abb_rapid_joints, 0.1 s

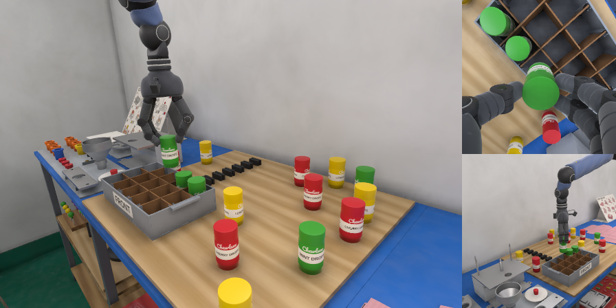R joints 118 11 -107 113 -69 21 46, 612 100 195, 0 0 -100, -82 57 0, 36, tips 0 -30 176, 15 29 178, -15 29 178. Torso joints 622. Base. Camera 373 -635 388, 49 81 -32, 85 -53 -5
MoveAbsJ [118.2,11.4,-107.2,113.4,-68.8,20.9,46.5], vmax, fine, tool0;
g_MoveTo 36.2;
Set_thumb [0.0,-29.8,176.2];
Set_index [15.2,29.0,178.0];
Set_middle [-15.2,28.9,177.9];
Set_torso [622.3];
Set_base [0.0,0.0,0.0];

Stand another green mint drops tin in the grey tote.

MoveAbsJ [116.6,10.7,-108.9,113.1,-67.6,19.3,46.4], vmax, fine, tool0;
g_MoveTo 21.5;
Set_thumb [0.0,-16.3,172.0];
Set_index [15.2,18.7,175.5];
Set_middle [-15.2,18.0,174.9];
